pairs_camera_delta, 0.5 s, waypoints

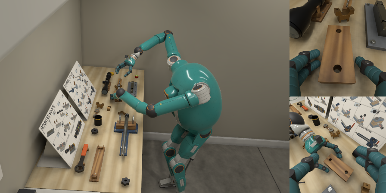R -181 -179 2247, -56 78 -27, -77 -36 53, 72, tips 0 -45 145, 12 44 146, -12 44 146. L -210 7 2279, -18 12 98, 98 -2 18, 68, tips 0 43 146, 12 -42 147, -12 -42 146. Base. Camera 1186, 7 -86 -50

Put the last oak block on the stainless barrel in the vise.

R: position x=+0 y=+0 z=-1 rotation rx=+0.1 ry=+0.2 rz=+0.4 grip=+1 thumb thumb_x=+0 thumb_y=+0 thumb_z=+0 index index_x=+0 index_y=+0 index_z=+0 middle middle_x=+0 middle_y=+0 middle_z=+0 | L: position x=-1 y=+2 z=+1 rotation rx=-0.4 ry=-0.2 rz=-0.3 grip=-14 thumb thumb_x=+0 thumb_y=-8 thumb_z=+0 index index_x=+0 index_y=+8 index_z=+0 middle middle_x=+0 middle_y=+6 middle_z=+0 | base forward=+0 left=-1 turn_left=+0.0
